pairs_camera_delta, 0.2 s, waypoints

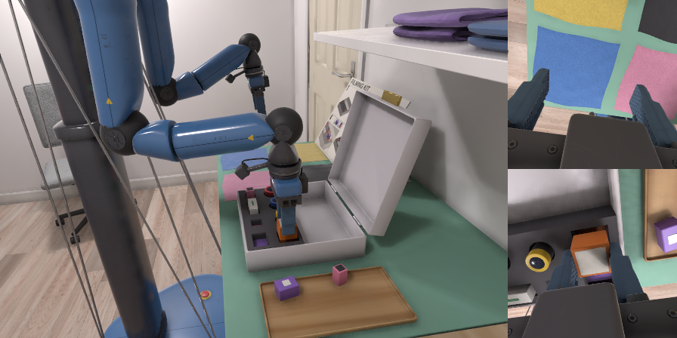R 71 120 728, 6 90 43, 12 42 -90, 38. L 22 -216 1190, 17 89 43, 12 42 -90, 94. Base. Camera 517, -6 -90 -43

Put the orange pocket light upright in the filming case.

R: position x=+0 y=+5 z=+2 rotation rx=-0.2 ry=+0.6 rz=+0.2 grip=-4 | base forward=+0 left=+0 turn_left=+0.0
